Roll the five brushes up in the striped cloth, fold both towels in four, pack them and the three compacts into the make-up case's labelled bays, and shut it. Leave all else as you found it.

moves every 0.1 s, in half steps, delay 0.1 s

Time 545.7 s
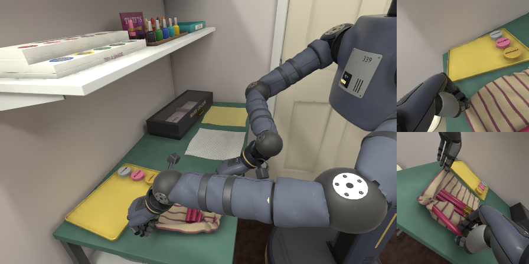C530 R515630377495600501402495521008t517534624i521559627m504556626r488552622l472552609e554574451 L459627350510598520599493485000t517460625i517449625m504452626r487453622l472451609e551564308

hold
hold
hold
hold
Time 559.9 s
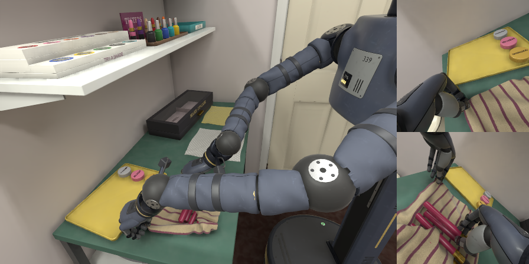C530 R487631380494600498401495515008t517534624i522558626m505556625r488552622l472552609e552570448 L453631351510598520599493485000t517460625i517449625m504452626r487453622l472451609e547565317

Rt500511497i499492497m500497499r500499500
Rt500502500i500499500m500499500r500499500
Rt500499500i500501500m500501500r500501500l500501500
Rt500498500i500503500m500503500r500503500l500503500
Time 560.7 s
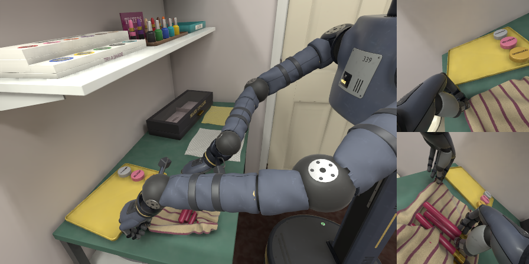C530 R487631380494600498401495515017t517530624i521563626m504560625r487557622l472557609e552570448 L453631351510598520599493485000t517460625i517449625m504452626r487453622l472451609e547565317

Rl500507500
Rt499501500
hold
Rl501501500
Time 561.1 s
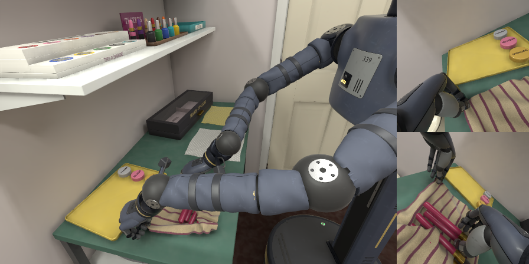C530 R487631380494600498401495515023t516528624i521566626m504565625r487566622l472567609e552570448 L453631351510598520599493485000t517460625i517449625m504452626r487453622l472451609e547565317

hold
hold
hold
hold
hold
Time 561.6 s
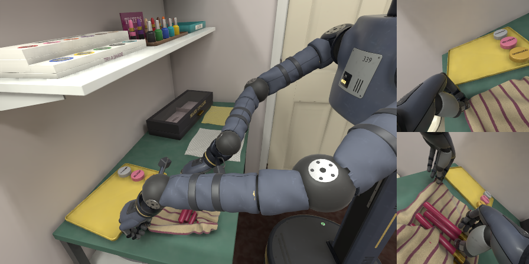C530 R487631380494600498401495515023t515528624i521566626m504565625r487566622l473568609e552570448 L453631351510598520599493485000t517460625i517449625m504452626r487453622l472451609e547565317

hold
hold
hold
hold
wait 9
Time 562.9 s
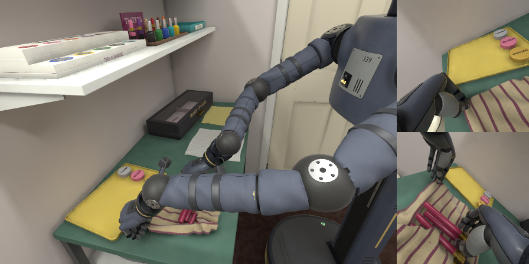C530 R487631380494600498401495515023t515528624i521566626m504565625r487566622l473568609e552570448 L453631351510598520599493485000t517460625i517449625m504452626r487453622l472451609e547565317

hold
hold
hold
hold
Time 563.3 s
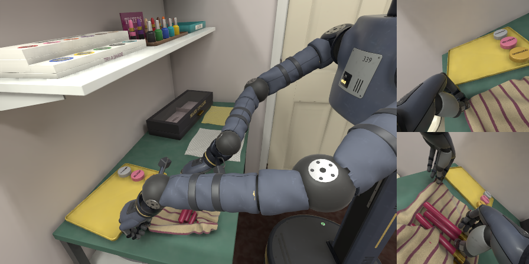C530 R487631380494600498401495515023t515528624i521566626m504565625r487566622l473568609e552570448 L453631351510598520599493485000t517460625i517449625m504452626r487453622l472451609e547565317

hold
hold
hold
hold
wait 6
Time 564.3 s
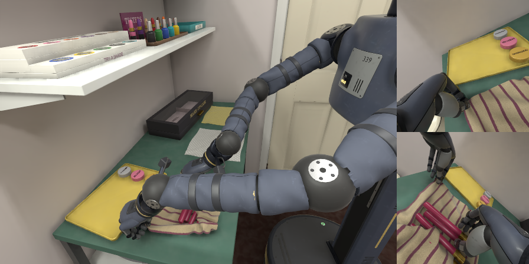C530 R487631380494600498401495515023t515528624i521566626m504565625r487566622l473568609e552570448 L453631351510598520599493485000t517460625i517449625m504452626r487453622l472451609e547565317

R500490500501502499500t500496500i500503500m500504500r500504500l500504500 L501502501499500501500
R503480500 L501502501497500503500
R503474500500502500500 L503504500496500504500
R504476499t500499500 L501502499494500503500
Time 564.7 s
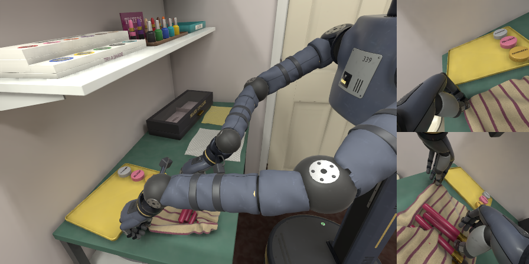C530 R488629380495600499401495516029t515525625i521568626m504568625r487569622l473571609e551569448 L453631351509598518599494485000t517460625i517449625m504452626r487453622l472451609e547565317

R516482496501504499500 L501504501494500503500
R530490493e497494500 L501502501494500503500
R538494490501504499500 L501504501494500503500
R538492490501506499500 L500504500494500503500
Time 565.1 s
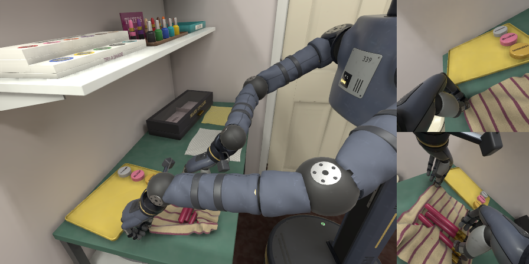C530 R493625379495600500402495519030t515524625i521569626m504569625r487570622l473572609e551568449 L453632351506599514599496486000t517460625i517449625m504452626r487453622l472451609e548565316

R540494488501506499500 L501504501494500503500e497494497
R537496489501504499500 L503504500494500503500
R535504490500502497500 L503504500494500503500
R532512490500502497500 L503506500494500503500
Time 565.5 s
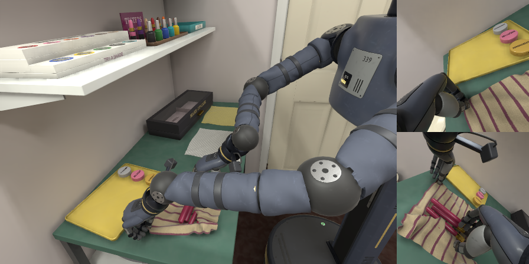C530 R500624376496600500403496522030t515524625i521569626m504569625r487570622l473572609e551569448 L453633351504599510599497486000t517460625i517449625m504452626r487453622l472451609e548564315

R531518491500502497500 L501504501
R531518489500502497500 L501504501496498504500
R532518490500502497500 L503504503496498504500
R528516491 L504504501496500504500
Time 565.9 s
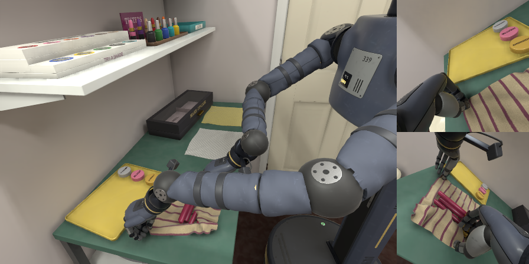C530 R507628374498600500403498523030t515524625i521569626m504569625r487570622l473572609e553572447 L454634351502600507599499487000t517460625i517450625m504453626r487453622l472451609e548565315

R518510496
hold
hold
hold
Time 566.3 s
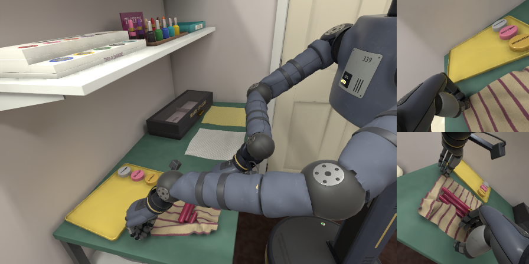C530 R510630373498600500403498524030t515524625i521569626m504569625r487570622l473572609e554574446 L454635351501600505599500486000t517460625i517450625m504453626r487453622l472451609e549565314

hold
L500500500
hold
hold
hold
hold
R500500500
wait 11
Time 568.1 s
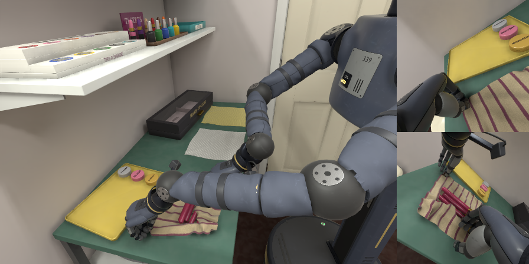C530 R510630373499600500403499524030t515524625i521569626m504569625r487570622l473572609e554574446 L454635351501600505599500486000t517460625i517450625m504453626r487453622l472451609e549565314

hold
hold
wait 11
R494506503500502500500t500505500i500496500m500496500r500496500l500496500
R489512503500504500500t500504499i499496499m500499500
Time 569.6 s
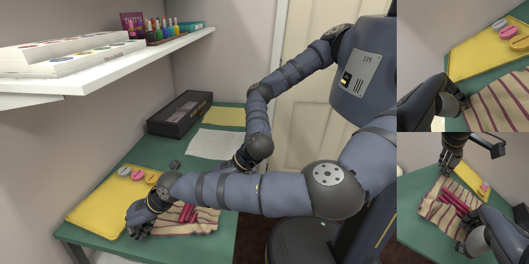C530 R510630373499600500403499524030t515524625i521569626m504569625r487570622l473572609e554574446 L454635351501600505599500486000t517460625i517450625m504453626r487453622l472451609e549565314

R487516501499504499500t500510498i499494499m500498500r500493500l500493500
R489514503500504500500t500502500i500498500r500496500l500496500e499496493
R493512501500504500500t500506499i500496499m500498499r500495500l500495500
R497508500t500497501i500501500m500498500r500502500l500502500
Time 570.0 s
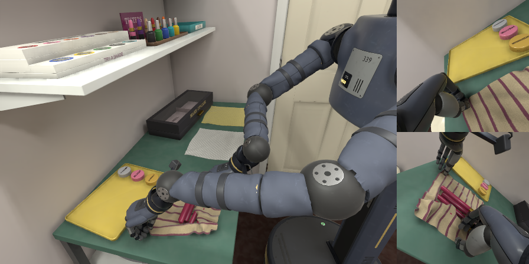C530 R508633374499600500404499527018t515532623i521564625m504567625r487564622l473565609e554574445 L454635351501600505599500486000t517460625i517450625m504453626r487453622l472451609e549565314

R500508500
R500506500
R500506500
R500508500
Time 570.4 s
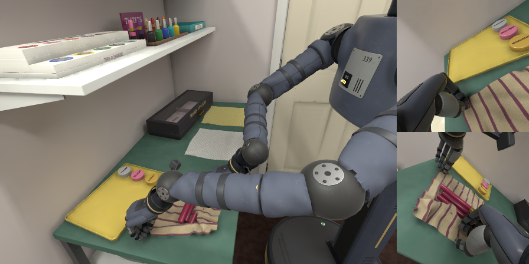C530 R507634374499600500404499527020t515529624i521564625m504565625r487565622l473567609e555574444 L454635351501600505599500486000t517460625i517450625m504453626r487453622l472451609e549565314

hold
Rm499501501
Rm499502501
hold
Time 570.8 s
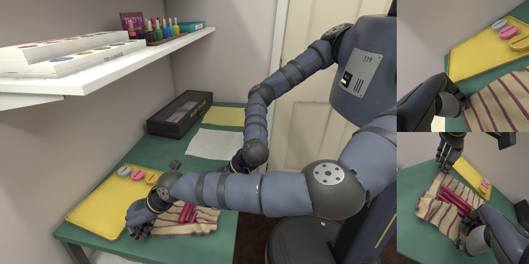C530 R507635374499600500404499527020t515529624i521564625m504563625r487565622l473567609e555574444 L454634351500600505599500486000t517460625i517449625m504453626r487453622l472451609e549565314

Rm500502501
R501504501t500505500i500496500m500496501r500494500l500495500
R504504501
R506504500i500496500m500495500r500494500l500495500
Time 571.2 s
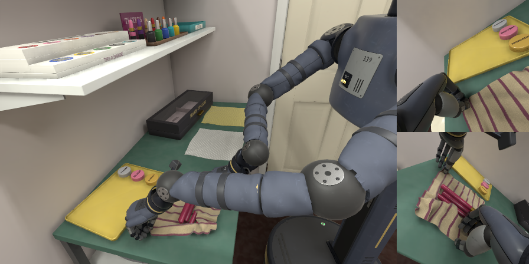C530 R507635374498600500404498527017t515531624i521563625m504563626r487563622l472565609e555574444 L454635351501600505599500486000t517460625i517449625m504453626r487453622l472451609e549565314

R508504500t500504500i500496500m500494499r500494500l500495500
R508502500t500504500i500496500m500494499r500494500l500495500
R507502499t500504500i500496500m500495500r500494500l500495500
R507502499t500504500i500495500m500495500r500494500l500495500
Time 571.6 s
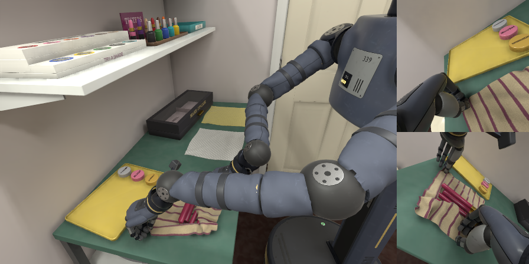C530 R508635374499600500404499527008t515535624i521559625m504557625r487556622l472560609e555575444 L454635351501600505599500486000t517460625i517449625m504453626r487453622l472451609e549565314

R507502499t500504500m500495500r500494500l500495500
Rt500504500i500495500m500494500r500494499l500495500
R503504500t500505500i500495500m500494500l500494500
Rt499505500i500495500m500499499
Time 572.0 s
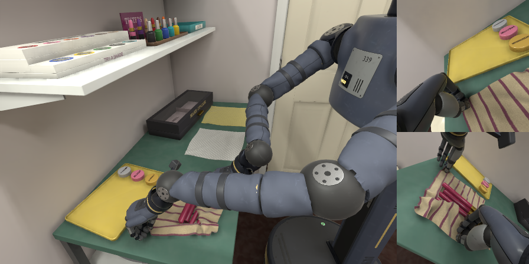C530 R509635374499600500404499527000t516540625i521554626m504553626r487549622l472554609e555575444 L454635351501600505599500486000t517460625i517450625m504453626r487453622l472451609e549565314

Rt500506500i500494499
hold
Rt501510496i499492497m501494498
Rt502521491i498485494m501490497
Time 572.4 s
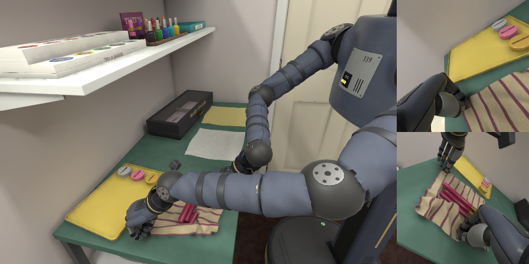C530 R509635373499600500404499527000t515543625i521552626m503553625r487547621l472549609e555575444 L454635351501600505599500486000t517460625i517450625m504453626r487453622l472451609e549565314

Rt503530485i498480491m501488496
Rt504529486
hold
hold
